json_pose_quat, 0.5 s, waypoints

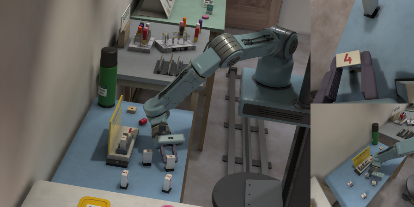R 412 543 42, -36 76 -55, 90 43 0, 29. Camera 281 2031 1053, 11 -88 -47, -98 -18 9
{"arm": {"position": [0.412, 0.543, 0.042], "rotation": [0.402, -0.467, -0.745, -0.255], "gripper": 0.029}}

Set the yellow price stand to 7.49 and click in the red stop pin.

{"arm": {"position": [0.412, 0.528, 0.061], "rotation": [0.377, -0.533, -0.699, -0.291], "gripper": 0.019}}
